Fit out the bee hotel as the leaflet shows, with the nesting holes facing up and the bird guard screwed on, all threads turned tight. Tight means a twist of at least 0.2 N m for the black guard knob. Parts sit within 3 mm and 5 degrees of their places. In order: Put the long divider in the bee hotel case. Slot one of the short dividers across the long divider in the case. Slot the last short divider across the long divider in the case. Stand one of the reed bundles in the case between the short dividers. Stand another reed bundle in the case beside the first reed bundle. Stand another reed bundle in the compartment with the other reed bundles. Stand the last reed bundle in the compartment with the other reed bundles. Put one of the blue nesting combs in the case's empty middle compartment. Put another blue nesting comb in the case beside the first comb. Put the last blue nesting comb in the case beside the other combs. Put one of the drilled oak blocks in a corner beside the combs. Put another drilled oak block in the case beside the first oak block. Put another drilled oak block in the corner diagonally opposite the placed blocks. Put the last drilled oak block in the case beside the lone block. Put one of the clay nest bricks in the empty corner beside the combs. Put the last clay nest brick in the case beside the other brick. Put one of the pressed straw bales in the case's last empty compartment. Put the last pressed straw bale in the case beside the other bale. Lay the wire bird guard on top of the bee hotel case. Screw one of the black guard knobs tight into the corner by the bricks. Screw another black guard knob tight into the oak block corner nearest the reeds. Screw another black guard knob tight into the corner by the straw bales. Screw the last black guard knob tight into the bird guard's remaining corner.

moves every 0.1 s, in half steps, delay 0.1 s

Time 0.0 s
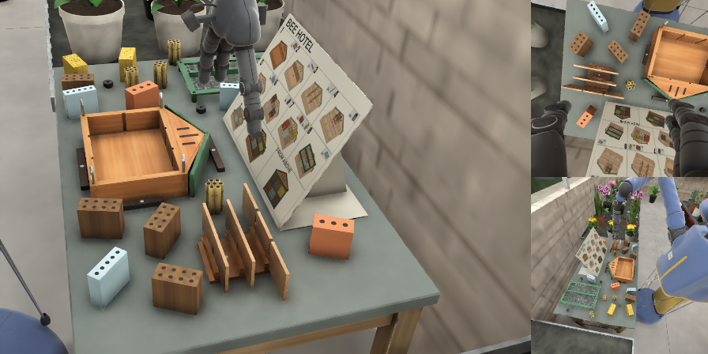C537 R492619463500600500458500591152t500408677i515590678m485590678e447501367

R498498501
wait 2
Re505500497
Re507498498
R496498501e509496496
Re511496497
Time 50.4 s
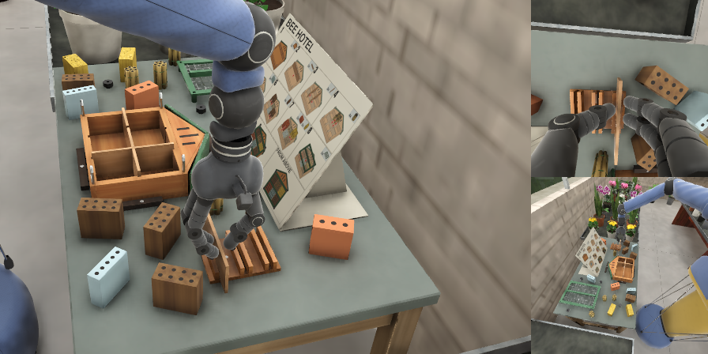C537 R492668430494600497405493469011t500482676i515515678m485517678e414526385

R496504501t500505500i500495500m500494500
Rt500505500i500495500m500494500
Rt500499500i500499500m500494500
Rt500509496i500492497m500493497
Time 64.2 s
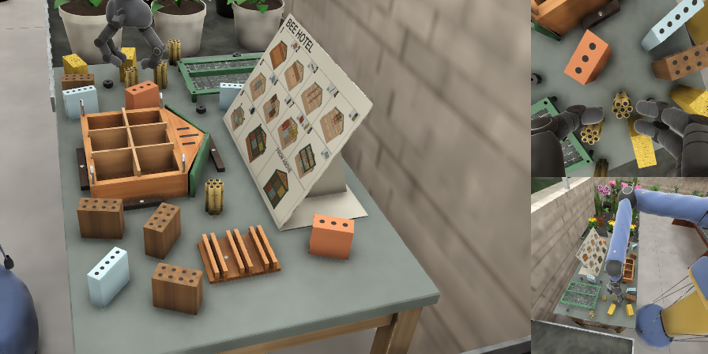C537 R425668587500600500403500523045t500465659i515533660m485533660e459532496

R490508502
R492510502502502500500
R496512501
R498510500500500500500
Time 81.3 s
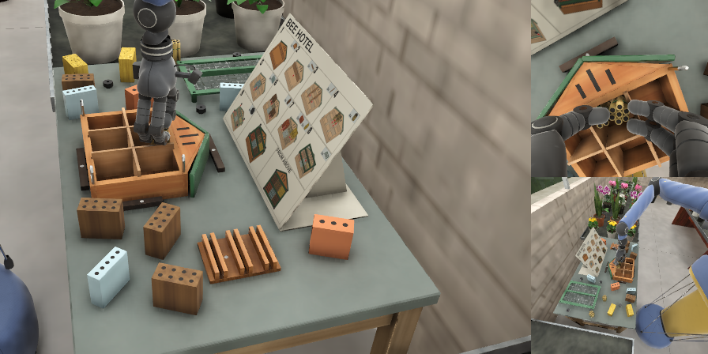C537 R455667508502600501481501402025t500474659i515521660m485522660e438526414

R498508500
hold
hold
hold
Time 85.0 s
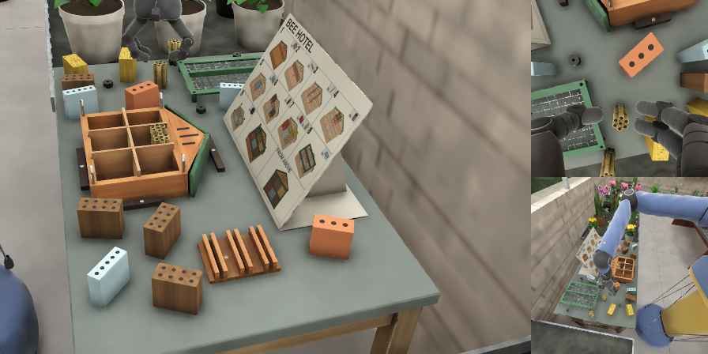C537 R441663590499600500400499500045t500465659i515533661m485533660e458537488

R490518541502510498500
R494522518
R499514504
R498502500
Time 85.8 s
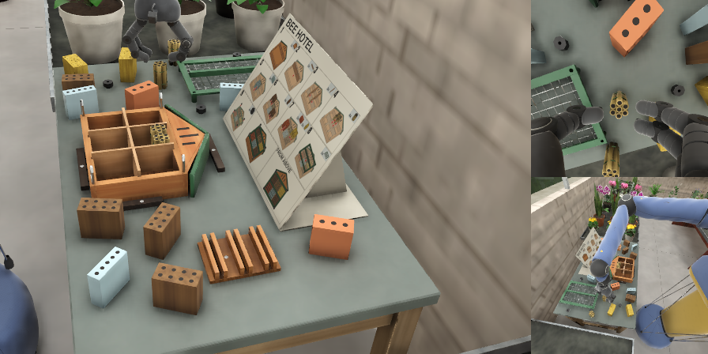C537 R440668597500600500400500507045t500465659i515533661m485533660e457541498

R498518500i500494500m500495500
R500514500500500498500t500506500i500494500m500495500
R498506500i500494500m500495500
Ri500494500m500495500
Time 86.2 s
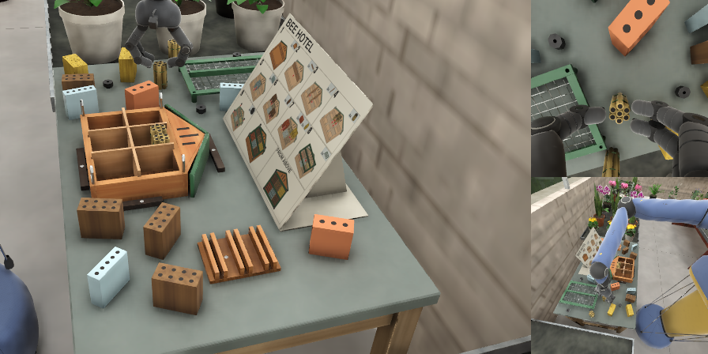C537 R440672597500600499400500507034t500470659i515526661m485526660e457543499

Rt500503500i500494500m500495500
R498498500t500503500i500494500m500495500
Rt500499499i500499499m500495499
Rt500503498i500497498m500498499
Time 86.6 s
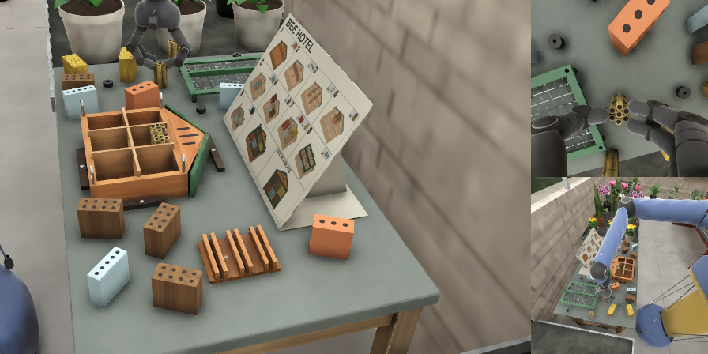C537 R440672597500600499400500507026t500473660i515521661m485522661e457543499

Rt500509495i500492496m500493496
Rt500513494i500491495m500492495
hold
Rt500511495m500491495
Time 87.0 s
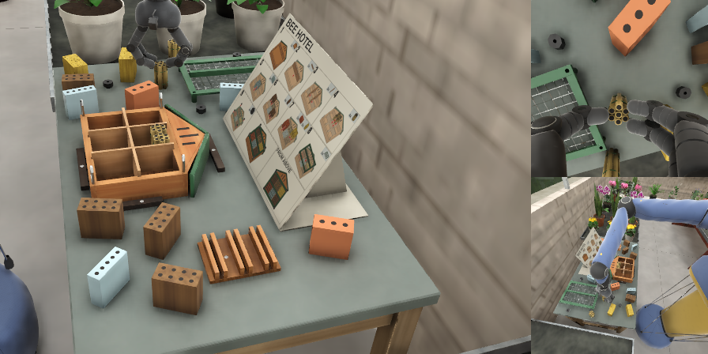C537 R440672597500600499400500507025t500473658i515520660m485521660e457543499

R496494501
R496476501
R498452498
R497426486500504500500
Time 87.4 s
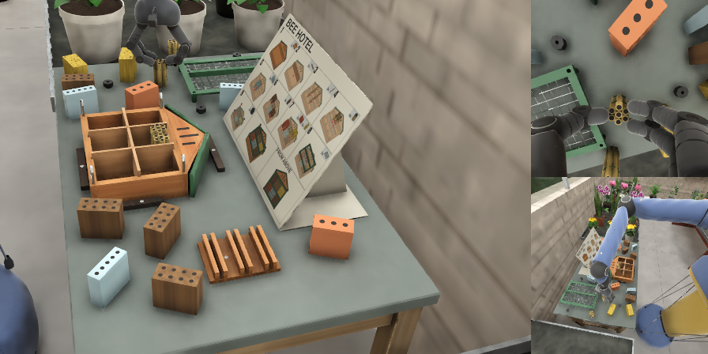C537 R440669597500600500400500507025t500473658i515520660m485521660e457543499

R496410470500508500500e508442461
R496414446500512500500t500512495i500490495m500490495e508418451
R498430423498516500500t500513494i500488494m500489494e505426427
R498452406498522500500t500515493i500487494m500487494
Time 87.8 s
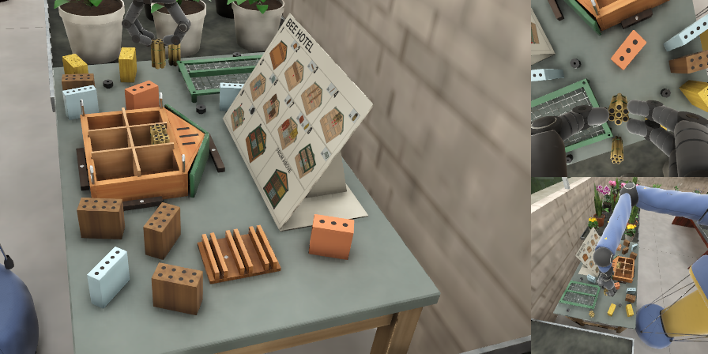C537 R441652588501600500401501514025t500473658i515520660m485521660e459529490

R498470398498526500500i500487493m500487493e496450407
R499484392500530500500
R497492392500532500500
R497498390498534502500
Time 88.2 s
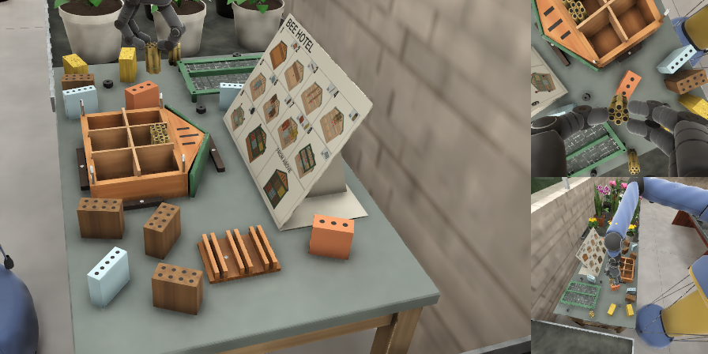C537 R441647565502600500406502534025t500473658i515520660m485521660e458519470

R498498394498534500500t500514493i500488494m500488494e476492399
R497498392498532500500t500515493i500487494e471488394
R498498394498528500500t500513494i500488494e464498391
R497502392498524500500t500512494i500489494m500489494e460506390
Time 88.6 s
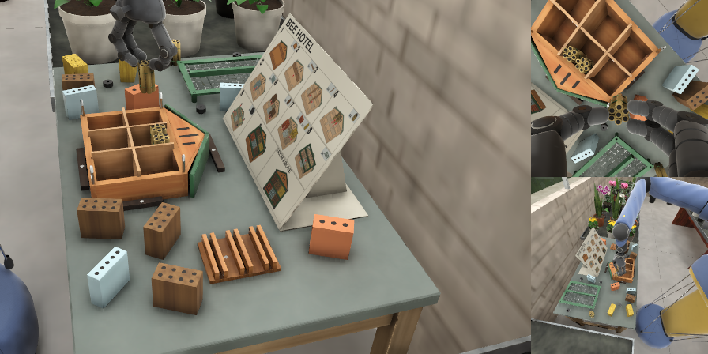C537 R441646542501600500417501555025t500473659i515520660m485521660e452519446

R498504394498518500500t500511495i500490495m500490495e454510391
R499502408500514498500t500513494i500488494m500488494e455504403
R496514423498510500500t500511495i500490495m500490495e461512425
R498514453
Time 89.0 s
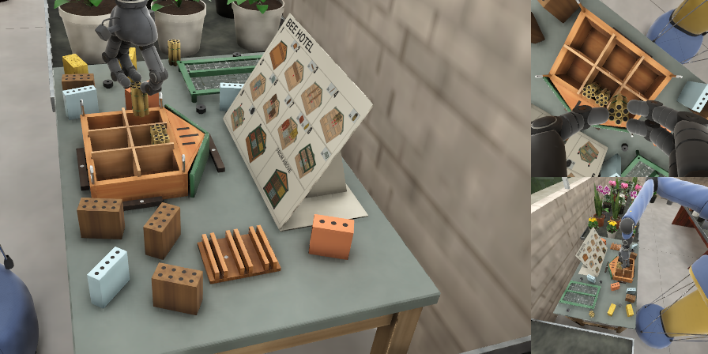C537 R442648520502600499425502566025t500473659i515520660m485521660e443520423

R499522478
R499514494
hold
R496496501500500498500
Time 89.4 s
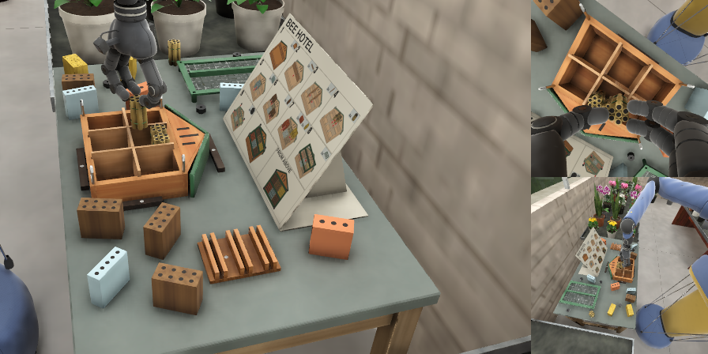C537 R442652516501600499425502567025t500473659i515520660m485521660e440522418

hold
hold
R498498500
R500498500498502500500
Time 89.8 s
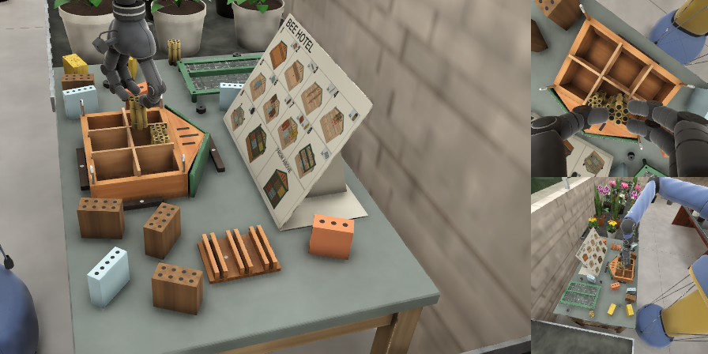C537 R442652515502600499425502567025t500473659i515520660m485521660e440522418

R499498496
R499498496498500502500
R499498494497500503500
R500502498
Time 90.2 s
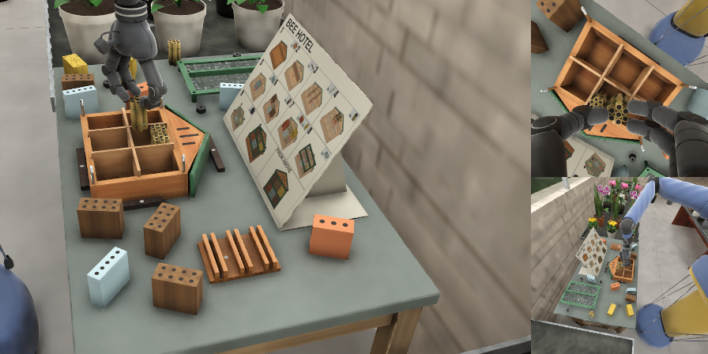C537 R442652514500600497426502567025t500473659i515520660m485521660e440522418

R498506500
hold
R498500502
R498502502
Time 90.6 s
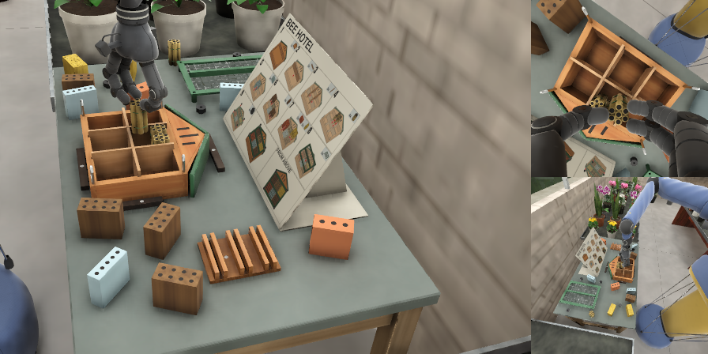C537 R443653514500600496426503567025t500473659i515520660m485521660e441522419

R496504501
R496506501
R497506503
R495508503
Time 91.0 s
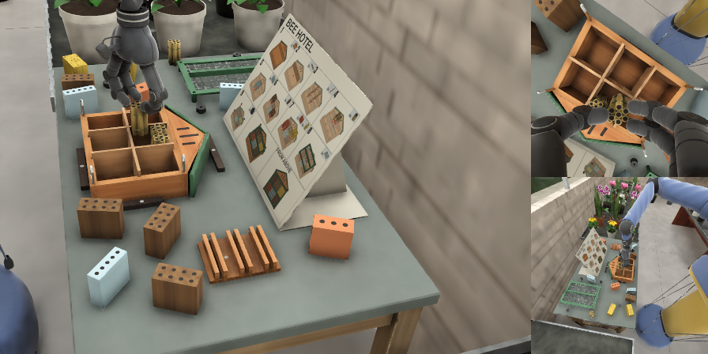C537 R443655514500600496426503567025t500473659i515520660m485521660e441523419

R494508501
R494508501
R496508501
R498508500
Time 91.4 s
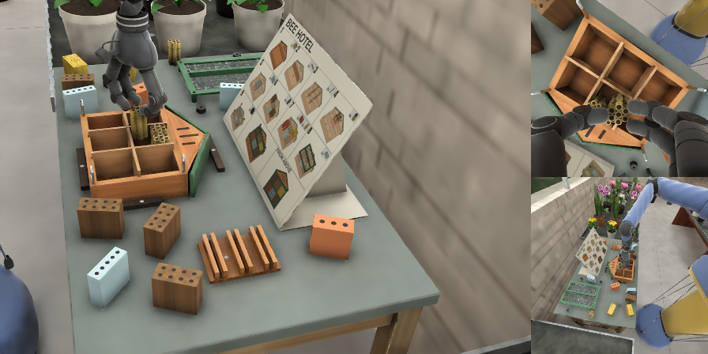C537 R442657514500600496426503567025t500473659i515520660m485521660e441524420

R498508500
R496508501
R496508501
R498508502
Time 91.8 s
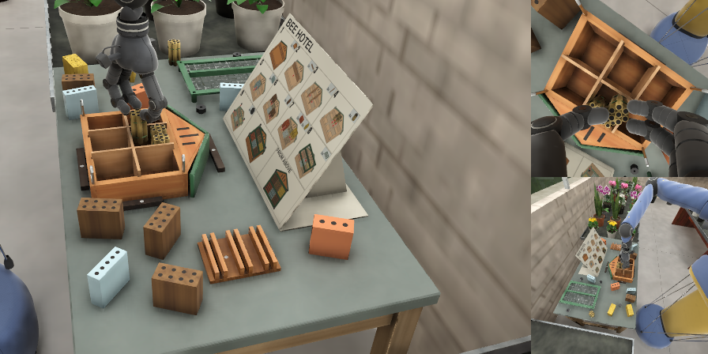C537 R442660514500600496426503567025t500473659i515520660m485521660e441526420

R498510502
R496510501e500504498
R496508499e499500496
R498506500
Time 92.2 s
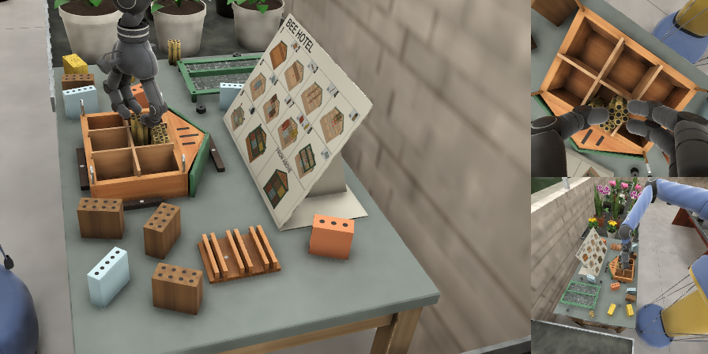C537 R442662514500600496426502567025t500473659i515520660m485521660e442527421

R496508501
R496510501
R498508500
R498508500
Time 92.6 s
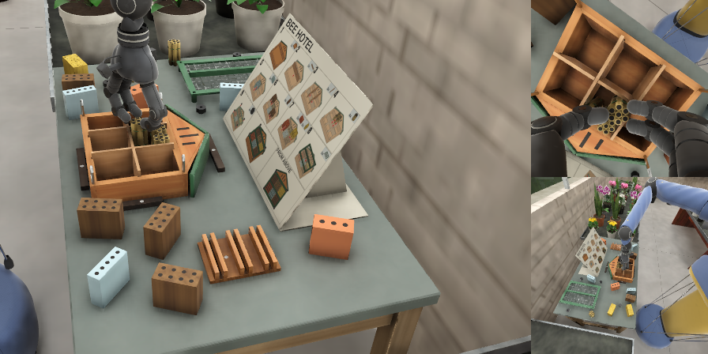C537 R442665514500600496426502567025t500473659i515520660m485521660e442528422

R498508500
R498508500
R496508501
R496508501
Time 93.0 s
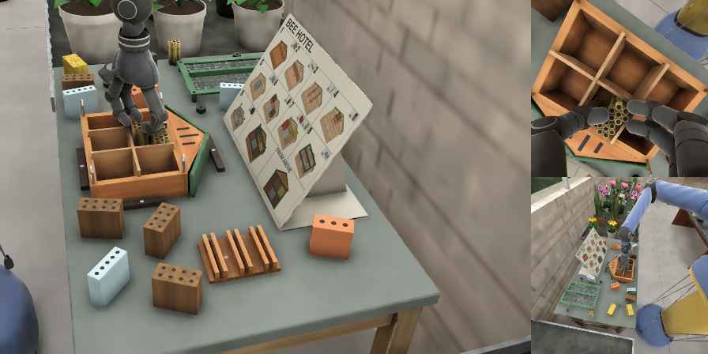C537 R442667514500600496426502567025t500473659i515520660m485521660e442529422

R496506501
hold
hold
R498498502
hold
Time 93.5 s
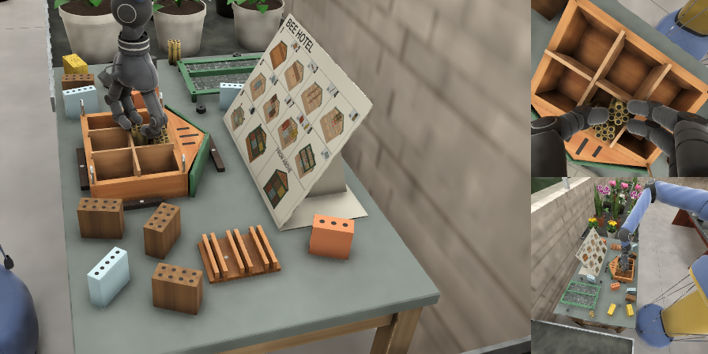C537 R442669514500600496426502567025t500473659i515520660m485521660e442530422

Rt500506498i500494497m500494497
Rt500501500i500499500m500499500
R498498500t500499500i500501500m500501500
Rt500497500i500503500m500503500
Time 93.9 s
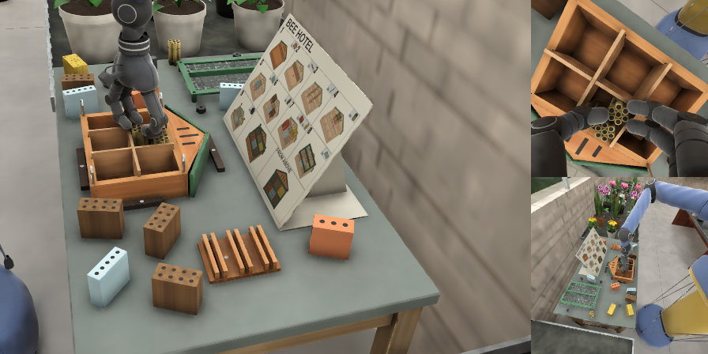C537 R442669514500600496426502567025t500473659i515520660m485521660e443530423

R496496501t500496500i500505500m500505500
Rt500494500i500509500m500508500
R497486505t500493500i500511500m500510500
R498468511t500495500
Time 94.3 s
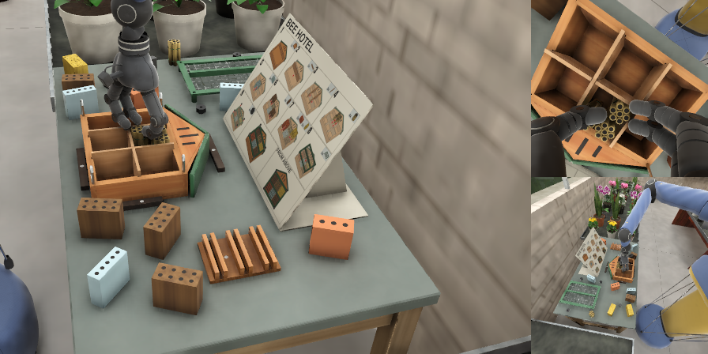C537 R442669514500600496426502567034t500469659i515525661m485526660e442530423

R498454529500498498500t500498500
R499452564500496500500e525478550
R502460594500492500500e538482582
R503472610500488500500e541490597
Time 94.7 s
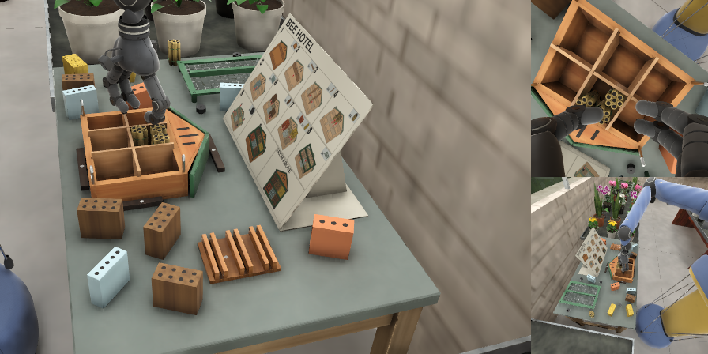C537 R442661521501600497425502566046t500465659i515533661m485533660e445526427

R502486614500486500500e539498604
R504492614500484500500e535502603
R504494614502480500500e528502602
R500498613502478500500e523508606
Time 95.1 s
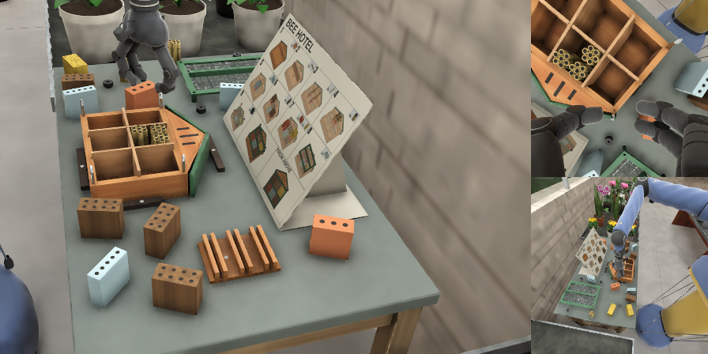C537 R443658545501600497419502558046t500465659i515533661m485533660e454525451

R502494614502476500500e519504606
R502498614502474500500e514506603
R502496612502472500500e509506600
R502494612504472499500e505502599
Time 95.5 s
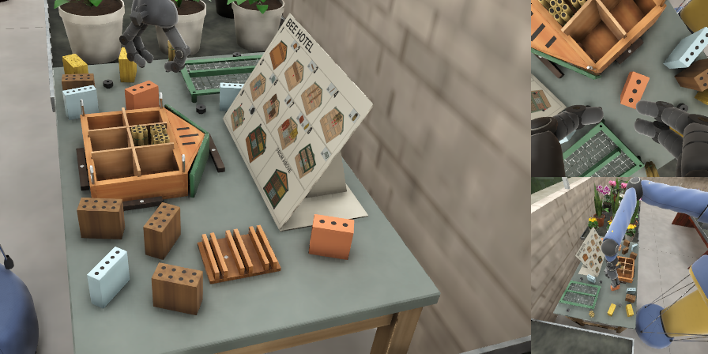C537 R444658570501600498410502543046t500465659i515533661m485533660e458525475

R502496612504474499500e501502600
R504498612502476500500e496502597
R502498614502478500500
R504498612502480500500
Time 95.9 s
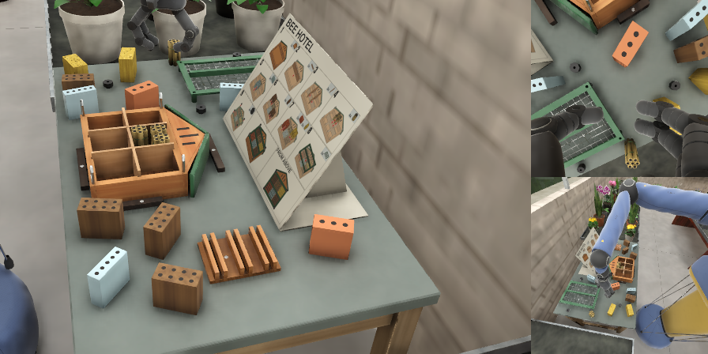C537 R445658594500600499403501524046t500465659i515533661m485533660e459525498

R504498612502482500500
R502506612502486500500e479512603
R502516604502490498500e476518595
R501526588502492498500e475522583
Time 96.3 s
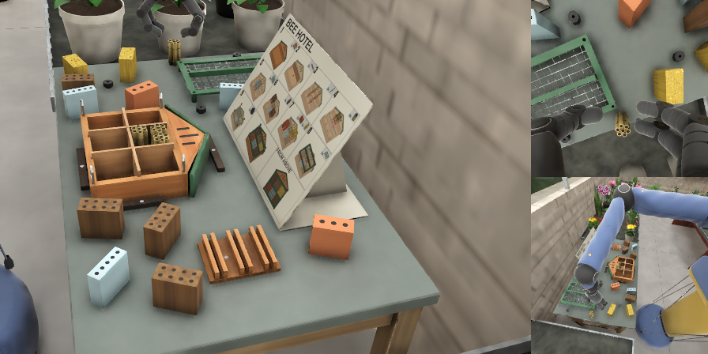C537 R446659618499600499401500511046t500465659i515533661m485533660e455527520

R501534563
R501534533502498498500
R498530509
R498514498
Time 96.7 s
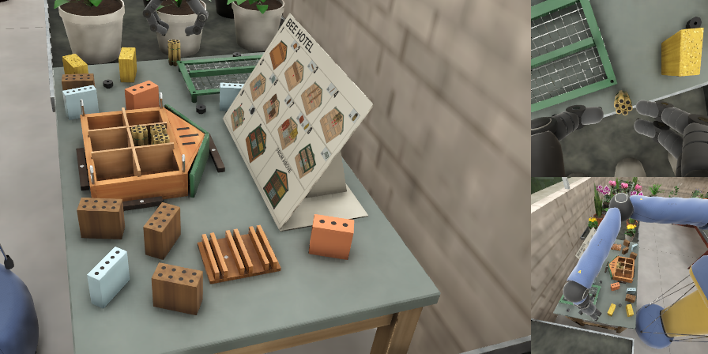C537 R446666633500600499400500507046t500465659i515533661m485533660e451532535

R498500498502500500500
hold
hold
R494504501
